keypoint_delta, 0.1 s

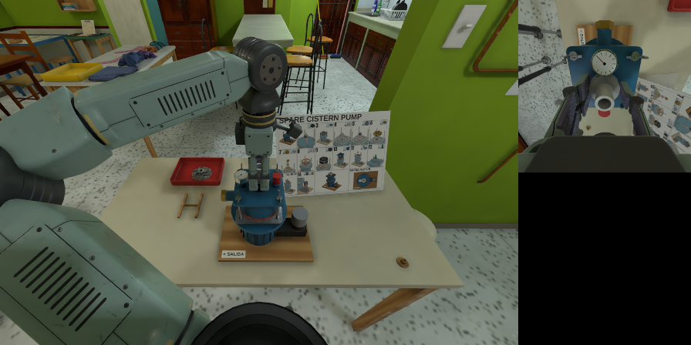R 0 338 352, 0 100 0, 0 0 100, 48. Base. Head 0 43. Camera 595, 0 68 73, 100 0 0

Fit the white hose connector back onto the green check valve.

R500509500500501511500501489 B500500500
